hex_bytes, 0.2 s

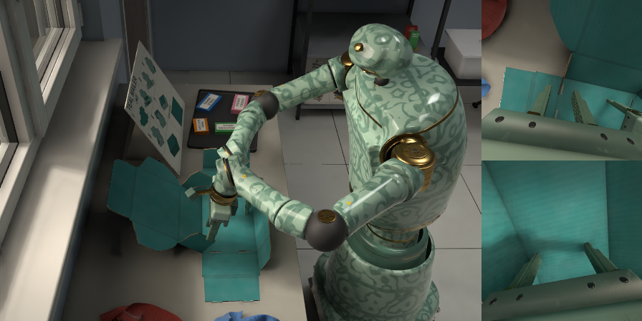R 15 1206 1245, 0 100 0, -100 0 -4, 84. L -40 1119 1078, -23 97 -1, -6 0 100, 40. Base. Camera 1941, 2 63 78, 100 -4 0

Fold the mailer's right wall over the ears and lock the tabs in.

8008008008008008003B37FE805812800800800ACC800800800
